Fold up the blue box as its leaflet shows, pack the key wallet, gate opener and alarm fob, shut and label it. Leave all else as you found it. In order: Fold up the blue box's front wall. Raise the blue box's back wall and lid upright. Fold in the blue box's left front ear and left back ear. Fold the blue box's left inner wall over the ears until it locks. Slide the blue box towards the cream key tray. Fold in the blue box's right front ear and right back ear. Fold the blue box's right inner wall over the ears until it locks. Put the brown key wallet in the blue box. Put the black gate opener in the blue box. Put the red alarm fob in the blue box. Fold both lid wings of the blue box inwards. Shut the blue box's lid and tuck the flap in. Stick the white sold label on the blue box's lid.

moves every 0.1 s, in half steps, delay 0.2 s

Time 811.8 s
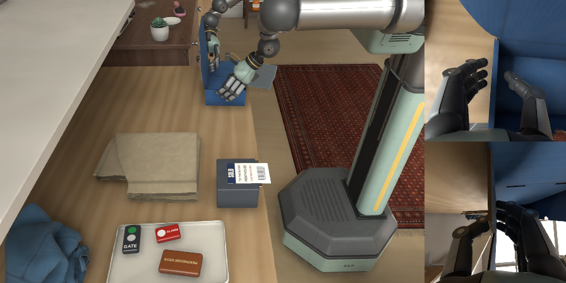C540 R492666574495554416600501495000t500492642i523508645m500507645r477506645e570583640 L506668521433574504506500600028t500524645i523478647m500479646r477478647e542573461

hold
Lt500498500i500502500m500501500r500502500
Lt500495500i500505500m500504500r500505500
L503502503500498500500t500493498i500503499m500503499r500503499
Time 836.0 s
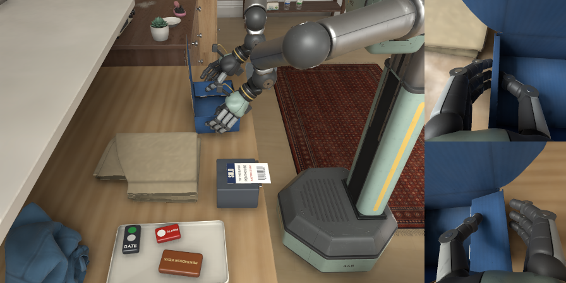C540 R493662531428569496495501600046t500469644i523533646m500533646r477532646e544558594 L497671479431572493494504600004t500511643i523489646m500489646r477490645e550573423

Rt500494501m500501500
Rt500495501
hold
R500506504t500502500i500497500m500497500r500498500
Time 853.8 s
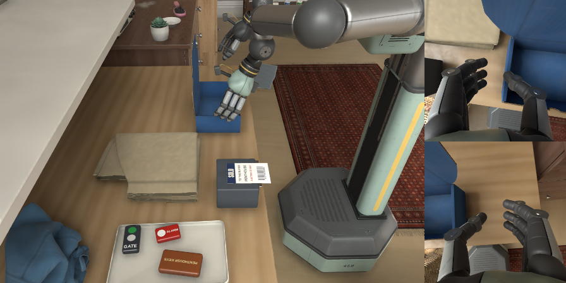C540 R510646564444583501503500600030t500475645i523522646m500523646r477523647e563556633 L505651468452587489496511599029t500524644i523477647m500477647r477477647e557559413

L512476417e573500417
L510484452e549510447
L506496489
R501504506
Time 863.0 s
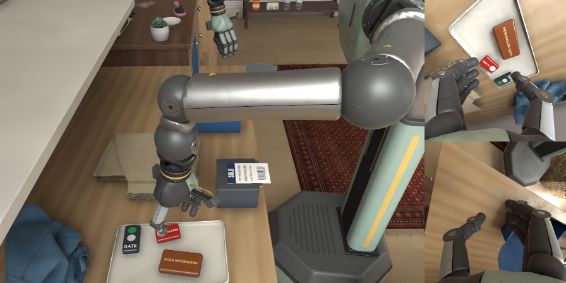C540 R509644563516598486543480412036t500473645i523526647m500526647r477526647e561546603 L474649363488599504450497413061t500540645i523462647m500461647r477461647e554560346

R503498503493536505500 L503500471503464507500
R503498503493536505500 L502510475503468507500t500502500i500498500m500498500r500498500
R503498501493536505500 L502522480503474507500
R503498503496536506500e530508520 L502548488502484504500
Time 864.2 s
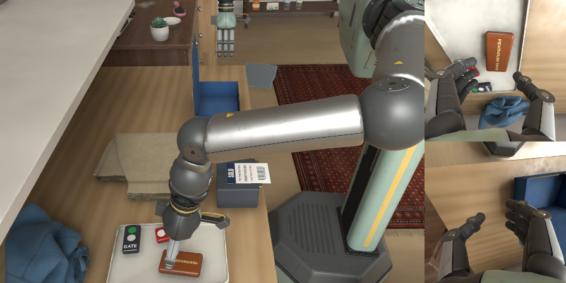C540 R509643563499597474497474403037t500472645i523527647m500526647r477526647e575552614 L474662354479598502484498401066t500542645i523459647m500459647r477459647e559566343

R500496500 L500494500
L500494500
hold
hold
L504508500500500489500
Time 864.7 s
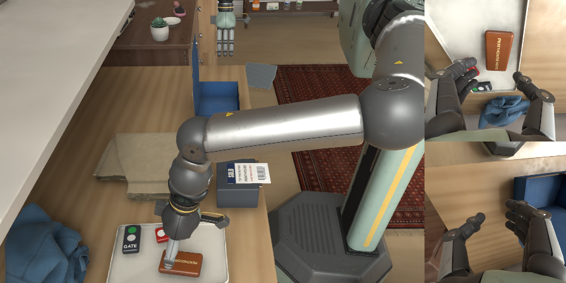C540 R509643563499597474497474403037t500472645i523527647m500526647r477526647e575552613 L474661354479598502484498401066t500542645i523459647m500459647r477459647e558566343

L506518499498498479500
L505522502496498476500
L505522502497498477500
L505524502499498483500
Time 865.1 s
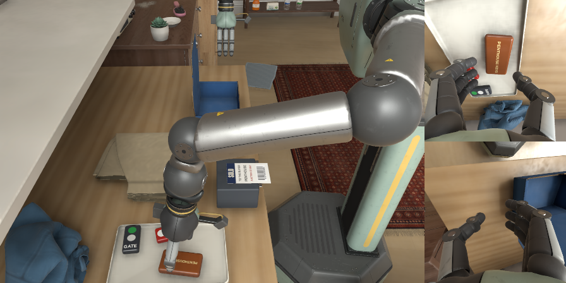C540 R509643563499597474497474403037t500472645i523527647m500526647r477526647e575552613 L475664354489599501484499401066t500542645i523459647m500459647r477459647e550566348

L504528500501498491500t500499500
L504534500i500501500m500501500r500501500e478508516
L503532501e483508512
L501518502
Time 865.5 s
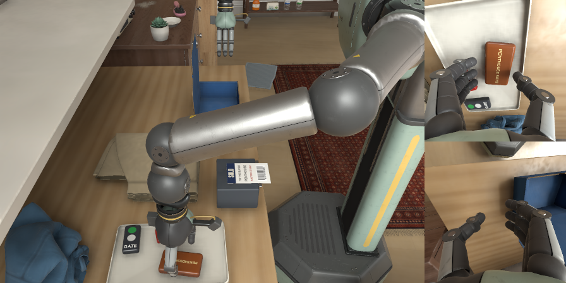C540 R509643563499597474497474403037t500472645i523527647m500526647r477526647e575552614 L476671354500600501486500401066t500542645i523459647m500459647r477459647e543567353

L503506501
L500498500498500501500
L502498499t500497500i500503500m500503500r500503500
Lt500495500i500505500m500505500r500505500
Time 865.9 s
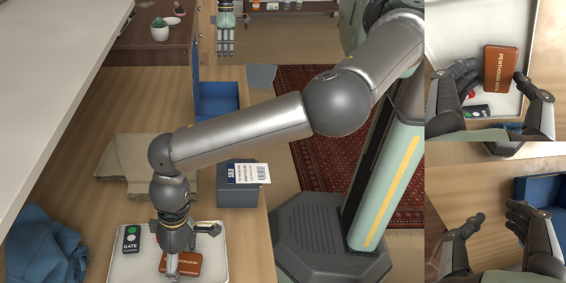C540 R509643563499597474497474403037t500472645i523527647m500526647r477526647e575552614 L476674354500600501486501401065t500542645i523460647m500460647r477460647e542568353

L503498501500500500500r500505500
Lt500495500i500505500m500505500r500505500
Lt500495500i500505500m500505500r500505500
Lt500495500i500505500m500505500r500505500
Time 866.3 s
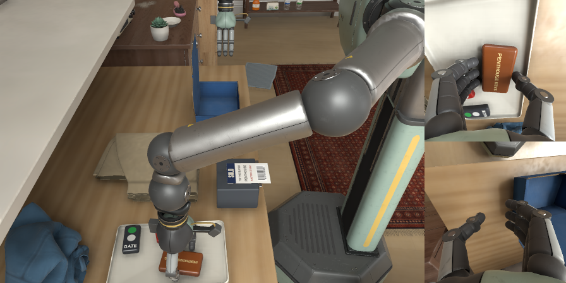C540 R509643563499597474497474403037t500472645i523527647m500526647r477526647e575552614 L476674354500600500486500401057t500539645i523463647m500463647r477464647e542568354

Lt500499500i500505500m500505500r500501500
Li500501500m500501500
Lt500495499i500501500m500501500r500502500
Lt500491498i500502499m500503499r500504499
Lt500488498i500504499m500504499r500506499
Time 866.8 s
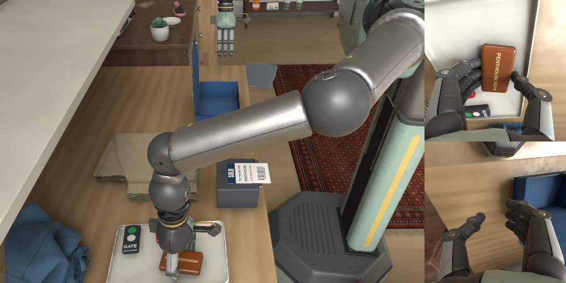C540 R509643563499597474497474403037t500472645i523527647m500526647r477526647e575552614 L476674354500600500486500401051t500536645i523467647m500467647r477467647e542568354

Lm500505499
Li500505499m500506499r500506499
Li500506499
hold
Lr500506499
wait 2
L502488499
L502470499
L503456501
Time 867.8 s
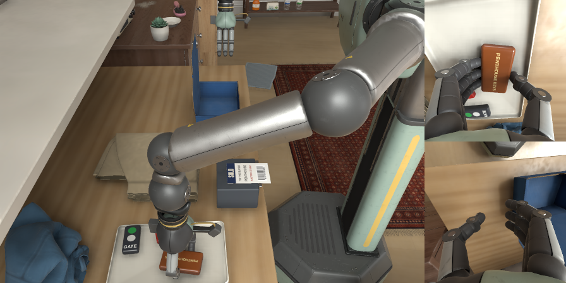C540 R509643563499597474497474403037t500472645i523527647m500526647r477526647e575552614 L476674354500600500486500401049t500534645i523468646m500468646r477468646e542568353

L503450503
L503460503
hold
L502496499
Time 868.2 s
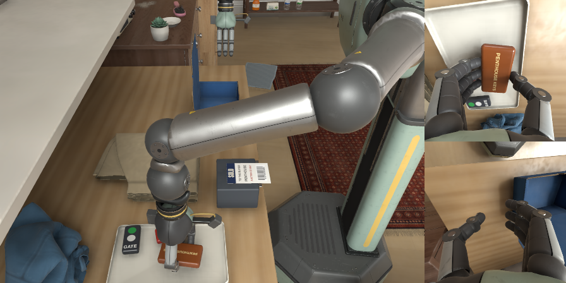C540 R509643563499597474497474403037t500472645i523527647m500526647r477526647e575552614 L476665354500600500486500401049t500534645i523468646m500468646r477468646e544565352

hold
hold
L512464534504500509500
L522434567506498519500
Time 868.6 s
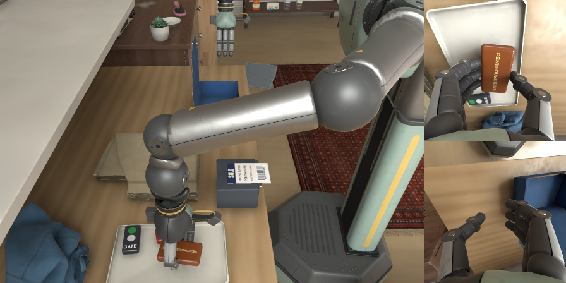C540 R509643563499597474497474403037t500472645i523527647m500526647r477526647e575552614 L476664354500600500486500401049t500534645i523468646m500468646r477468646e544564352

L527426580507498521500
L529440583507498517500
L526464591
L525484600500498500500
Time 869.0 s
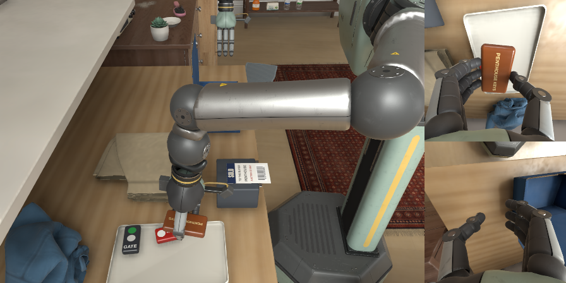C540 R510643563499597474497474403037t500472645i523527647m500526647r477526647e575552614 L480651370486599504487503401049t500534645i523468646m500468646r477468646e557563343

L528496606498498496500e464486522
L529498603499498494500
L530496607499498494500
L531498604499496494500
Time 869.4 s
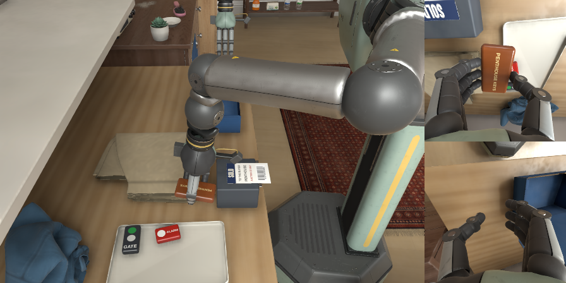C540 R509643563499597474497474403037t500472645i523527647m500526647r477526647e575552613 L485649389487599504488502401049t500534645i523468646m500468646r477468646e554561345

L529500603499496494500e442486547
L528500606499498494500e437472557
L529498603499498494500e436472569
L531496602499498494500e438474574
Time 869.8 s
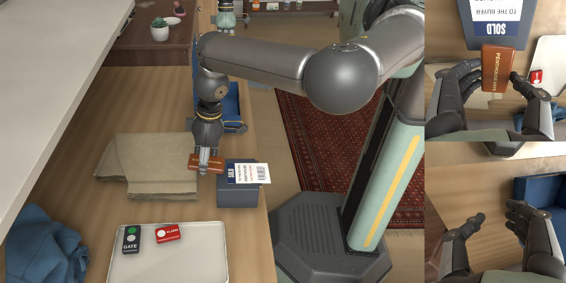C540 R509643563499597474497474403037t500472645i523527647m500526647r477526647e575552613 L492650416492600502491501400048t500534645i523468646m500468646r477468646e539557357

L531498602499498494500e441470582
L528498601499498494500e445480584
L527498604499498494500e447492590
L527500604499498494500e453498588
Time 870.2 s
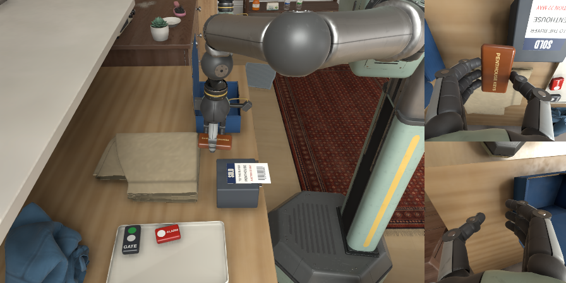C540 R509643563499597474497474403037t500472645i523527647m500526647r477526647e575552614 L498649438496600501492501400048t500534645i523468646m500468646r477468646e526551374

L522500604500498496500e459488598
L513500603499498498500e466480604
L508500605499498498500e471490606
L503502605e478502601
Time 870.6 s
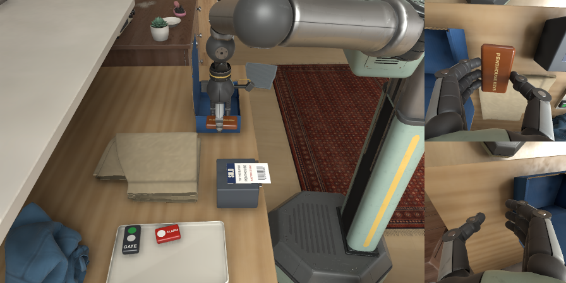C540 R509643563499597474497474403037t500472645i523527647m500526647r477526647e575551614 L502650462500600500494500400048t500534645i523468646m500468646r477468646e517548396

L501504604502498499500e483510598
L500504602501496502500e490512598
L500502607e496514602
L500502598e502514597
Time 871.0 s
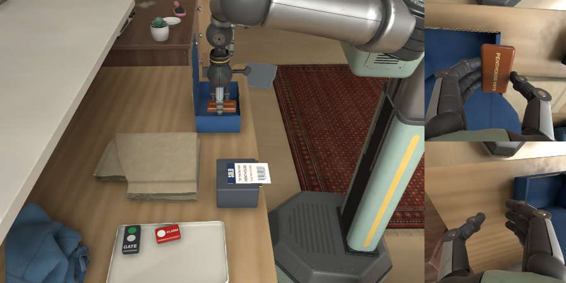C540 R509643563499597474497474403037t500472645i523527647m500526647r477526647e575552614 L502651485500600499496499400048t500534645i523468646m500468646r477468646e513549419

L501500558502498499500e504510559
L501498517
hold
L501498493
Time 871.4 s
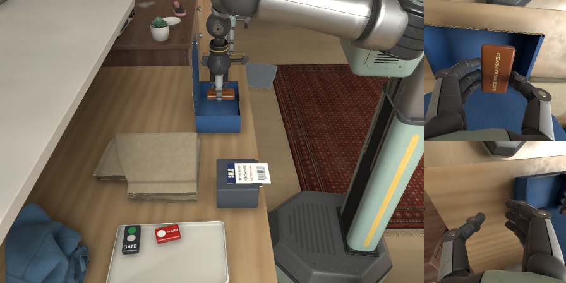C540 R509643564499597474497474404037t500472645i523527647m500526647r477526647e575551614 L502652499501600499498499400048t500534645i523468646m500468646r477468646e513551432

hold
hold
hold
L502498495
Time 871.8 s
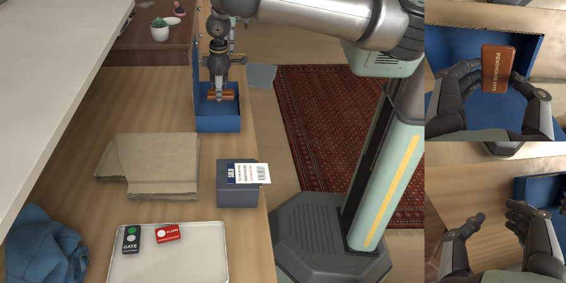C540 R509643563499597474497474403037t500472645i523527647m500526647r477526647e575551614 L502652499500600500498500400048t500534645i523468646m500468646r477468646e513551432

hold
hold
hold
L502498499
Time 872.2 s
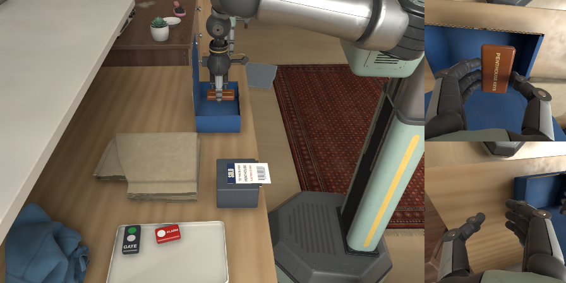C540 R509643563499597474497474403037t500472645i523527647m500526647r477526647e575551614 L502652498500600500498500400048t500534645i523468646m500468646r477468646e513551431

L501518497
L500554496
L500578496
L500578496
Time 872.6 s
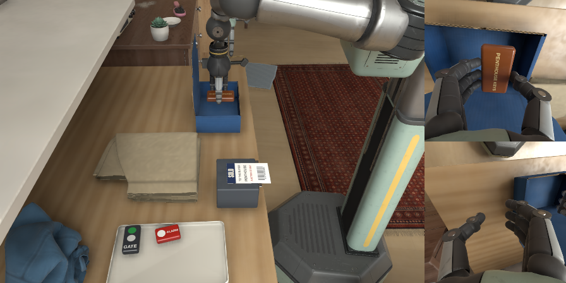C540 R509643564499597474497474403037t500472645i523527647m500526647r477526647e575551614 L501655498500600500497500400048t500534645i523468646m500468646r477468646e513552431

L500566496
L503550497e501530513
L501530497
hold
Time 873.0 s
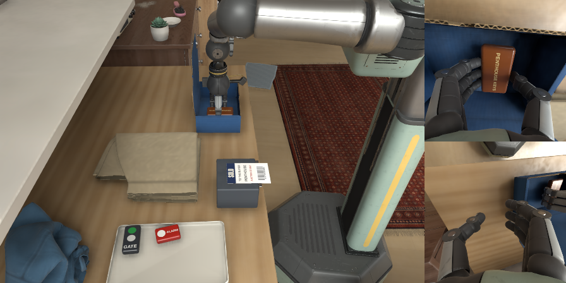C540 R509643563499597474497474403037t500472645i523527647m500526647r477526647e575551614 L501672498501600500498500400048t500534645i523468646m500468646r477468646e512563433

L503500497
hold
hold
hold
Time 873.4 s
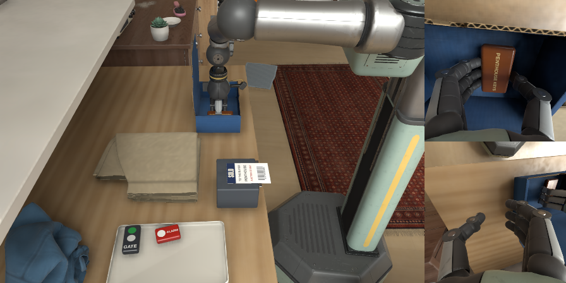C540 R509643563499597474497474403037t500472645i523527647m500526647r477526647e575551614 L501674498500600500497500400048t500534645i523468646m500468646r477468646e512565434

L502498499t500493499i500504500m500504500r500504500
Lt500498500i500501500m500501500r500501500
L501498497t500501500i500499500m500499500r500499500
L501498497
Lt500501500i500499500m500499500r500499500
Li500499500m500499500r500499500
Lt500503500i500497500m500497500r500497500
Lt500506500i500494500m500494500r500494500
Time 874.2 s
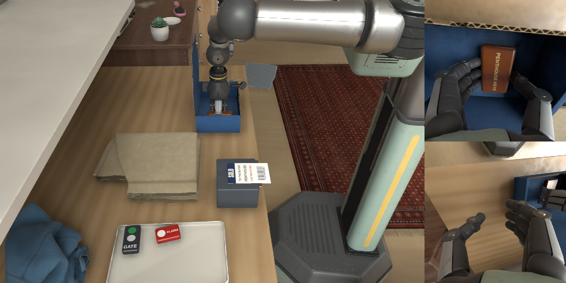C540 R509643563499597474497474403037t500472645i523527647m500526647r477526647e575551614 L501674498500600500497500400053t500537645i523466647m500466647r477466647e512565434

hold
Lt500504500
hold
hold
hold
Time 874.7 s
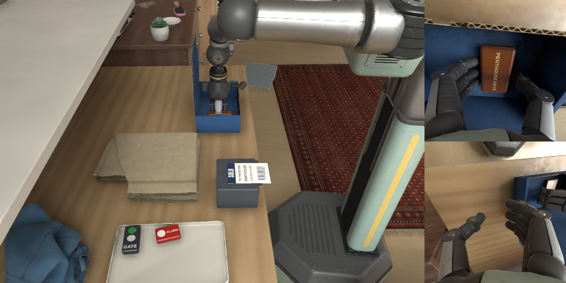C540 R509643563499597474497474403037t500472645i523527647m500526647r477526647e575551614 L501674498500600500497500400064t500542645i523461646m500460647r477460647e512565434

hold
L501492497
L501462497
L501428497i500499500m500499500r500499500
L504410498
L505412496e505444487
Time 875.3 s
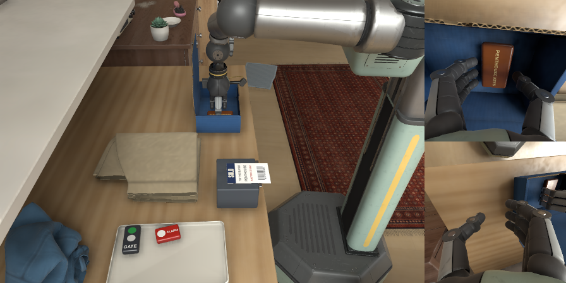C540 R509643564499597474497474403037t500472645i523527647m500526647r477526647e575551614 L501666498500600500497500400064t500542645i523461646m500460647r477460647e512561433

L504424479500500500500i500499500
L504442457501500502500t500499500i500501500m500501500r500501500
L503466429502500504500
L503484405503500503500r500502500
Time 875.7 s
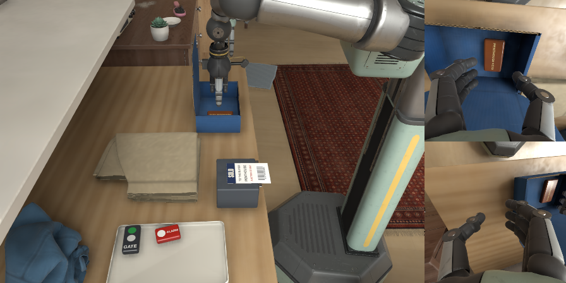C540 R509643564499597474497474403037t500472645i523527647m500526647r477526647e575552614 L501651495500600500497500400064t500542645i523460646m500460647r477459647e513552429

L505490394503500503500t500497500i500502500m500502500e510488396
L505492394503502503500t500499500e518486394
L499492396503502503500t500498500r500501500
L491494397504500505500t500499500
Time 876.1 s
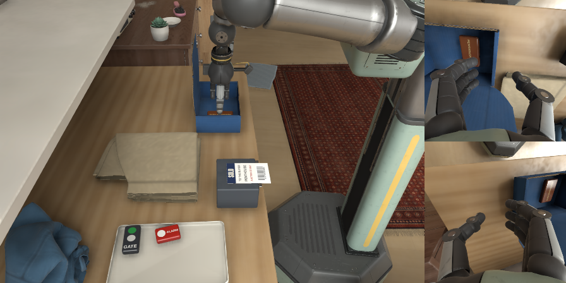C540 R509643563499597474497474403037t500472645i523527647m500526647r477526647e575551614 L502647472496600503497503400061t500540645i523461646m500461647r477461647e515547402

L477496401504500505500
L464496405504500505500
L455498409504500505500e539502427
L449498411505500507500
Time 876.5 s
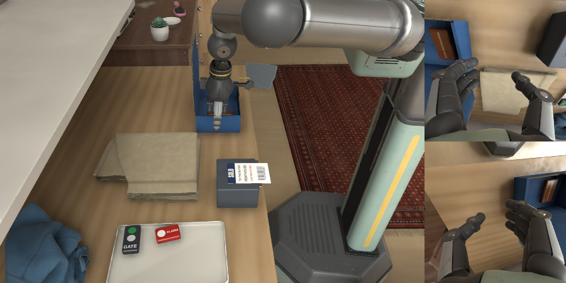C540 R509643563499597474497474403037t500472645i523527647m500526647r477526647e575552614 L497646450493600507496507400060t500540645i523462647m500462647r477461647e523548380

L447498412505500507500m500501500r500501500
L446498410505500507500
L445498411505500507500
L445500411505500507500e533510460
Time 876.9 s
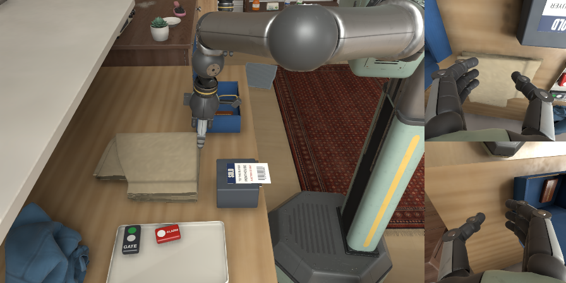C540 R509643563499597474497474403037t500472645i523527647m500526647r477526647e575552614 L485646431489599511496511401060t500540645i523462647m500462647r477462647e533550365

L447500412505500507500e528508469
L445498411506500508500e527512471
L445498412506500508500e518510481
L445498411505500507500
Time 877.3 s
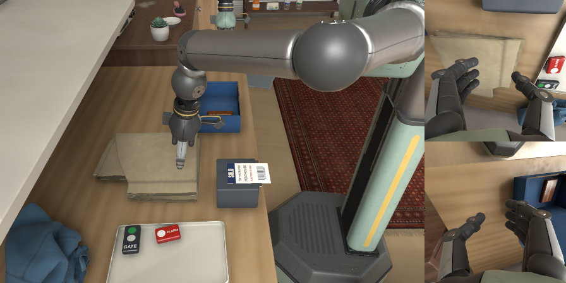C540 R509643563499597474497474403037t500472645i523527647m500526647r477526647e575551614 L472647411484597516495515401060t500540645i523462647m500462647r477462647e540553357

L445496411505500507500
L447498412505500507500
L447498412505500507500t500499500i500501500r500501500
L447500412503500507500
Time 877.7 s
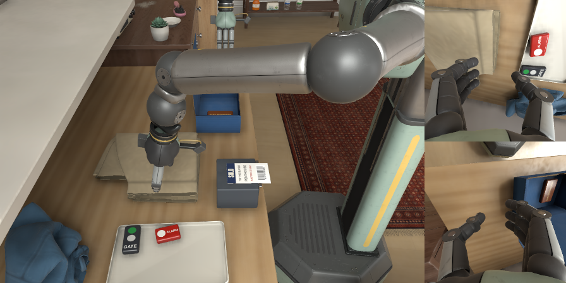C540 R509643563499597474497474403037t500472645i523527647m500526647r477526647e575551614 L461646394480596520494519402060t500540645i523462647m500462647r477462647e542554355

L453510425503500507500
L463524440504500505500
L476548464502500504500
L492564486
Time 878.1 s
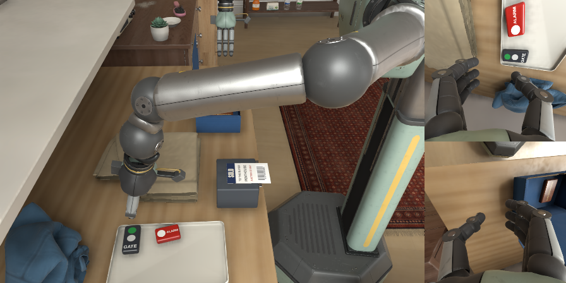C540 R509643563499597474497474403037t500472645i523527647m500526647r477526647e575551614 L449649374476594524493523403059t500539645i523462647m500462647r477463647e539558357

L501544497
L503510501
L503498503501500502500
hold
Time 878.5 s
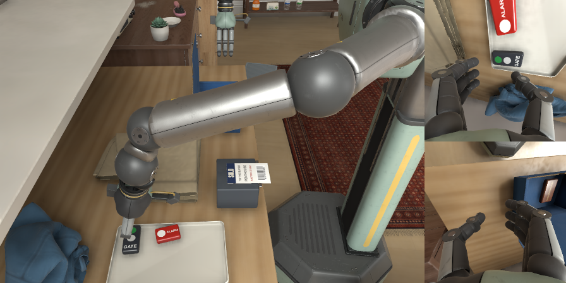C540 R509643563499597474497474403037t500472645i523527647m500526647r477526647e575551614 L447659372476594524493522403059t500539645i523463647m500462647r477463647e537563358

hold
L503498501
hold
L504508500
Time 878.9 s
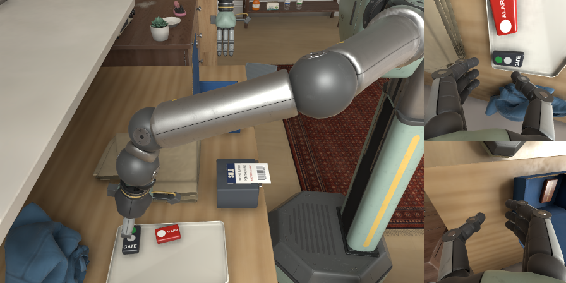C540 R509643563499597474497474403037t500472645i523527647m500526647r477526647e575551614 L448659373475594524492523403059t500539645i523463647m500462647r477463647e537563358

L506530499
L506540499
L504534500
L502524499
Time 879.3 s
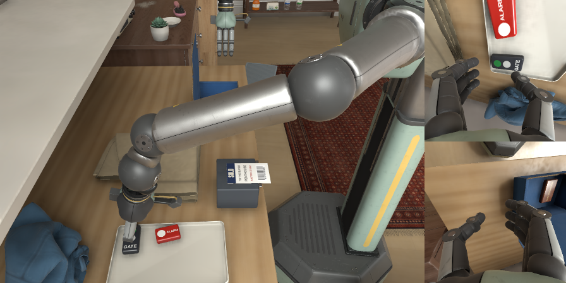C540 R509643563499597474497474403037t500472645i523527647m500526647r477526647e575551614 L448664372475594524492523403059t500539645i523463647m500462647r477463647e537566358

L504520498
L507514495
L513508486
L519508474
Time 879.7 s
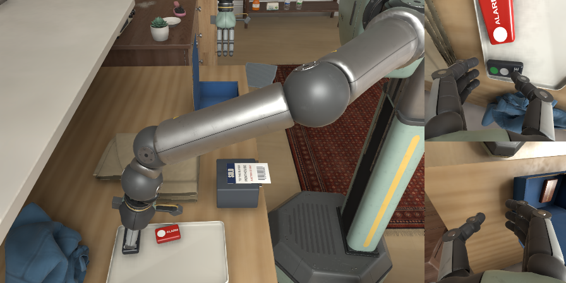C540 R509643563499597474497474403037t500472645i523527647m500526647r477526647e575551614 L448668372475594524492522403058t500538645i523463647m500462647r477463647e536568359

L522508469
L522506469t500505501
L522506469t500506501
L520506470t500507501
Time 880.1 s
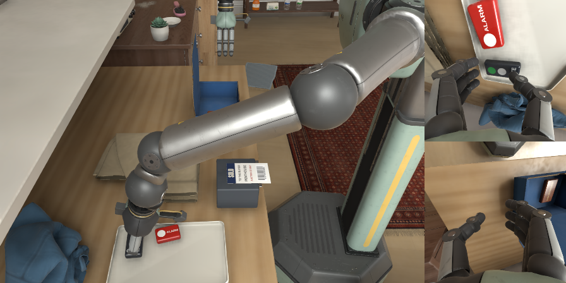C540 R509643563499597474497474403037t500472645i523527647m500526647r477526647e575551614 L451668367475594523492522403054t500534644i523463647m500462647r477463647e539568356

R502498499 L520506470t500508501
L522506469t500509501
L522506469t500510501
L518496475t500510501
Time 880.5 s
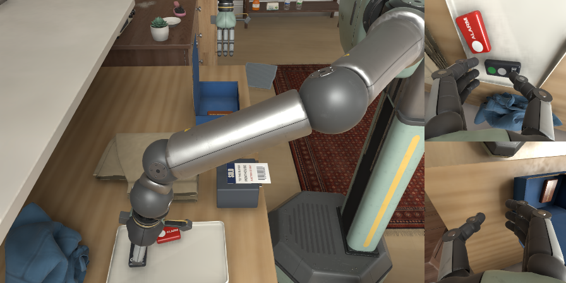C540 R509643563499597474497474403037t500472645i523527647m500526647r477526647e575551614 L455668361475594523492522403055t500535644i523463647m500462647r477463647e542568354

L513480484499502498500t500510501
L505472496496512500500
L501478502493522503500t500499500
L501488502488528503500t500495500
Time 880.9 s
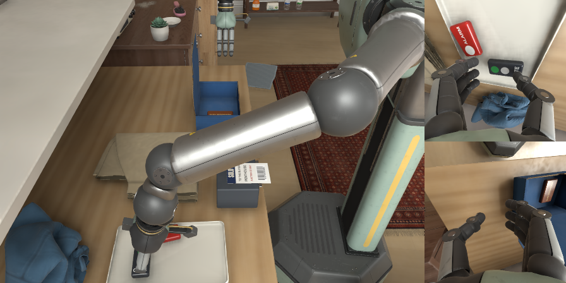C540 R509643563499597474497474403037t500472645i523527647m500526647r477526647e575551613 L457665357476594523488521403064t500544645i523463647m500462647r477463647e544566352

L500494500486532504500e483502512
L500494500486534504500
L502496499487534501500
L500494500486532502500
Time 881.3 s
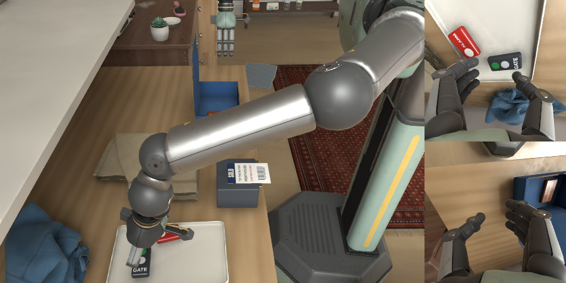C540 R509643563499597474497474403037t500472645i523527647m500526647r477526647e575551614 L456664357478596520468513406061t500541645i523463647m500462647r477463647e542565353

L500494500486532504500e488502512
L500494500486532504500
L502496499486532504500
L501494502488532503500
